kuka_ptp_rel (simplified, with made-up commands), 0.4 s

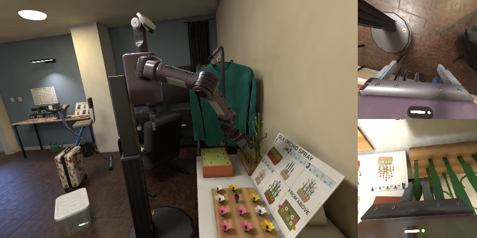R joints 70 35 -117 78 -23 -37 136, 598 -226 144, 59 -12 -80, 22 98 1, 24. L joints 50 120 -134 137 -10 -28 74, 46 365 209, 0 0 -100, 0 100 0, 110. Torso joints 923. Base. Camera 101 -1103 614, 11 97 -24, 99 -14 -10

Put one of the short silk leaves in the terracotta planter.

R: PTP_REL {A1 6.50, A2 7.03, A3 -5.43, A4 7.36, A5 4.13, A6 6.28, A7 -8.63}
R: GRIP(0.1)
L: PTP_REL {A1 -0.05, A2 0.14, A3 0.16, A4 0.12, A5 -0.16, A6 -0.01, A7 0.04}
